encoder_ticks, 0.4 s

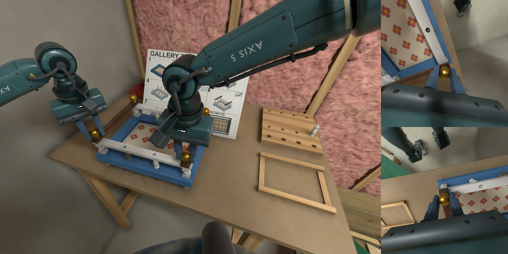R joints 129 -4 -124 97 -47 57 84, 378 56 149, 0 1 -100, 17 99 1, 25. L joints 73 66 -63 108 -93 103 -95, 427 331 147, 1 0 -100, -70 71 -1, 25. Torso joints 385. Base. Head 7 41. Camera 113 12 481, 75 10 -66, 13 -99 0
3519,2008,637,3150,1512,2698,3009,25,2884,2797,1331,3278,989,3219,965,25,385,0,0,2048,2131,2518

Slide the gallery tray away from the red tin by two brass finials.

3545,2099,607,3251,1479,2673,2983,17,2891,2738,1319,3332,991,3229,1091,17,387,0,0,2048,2133,2517
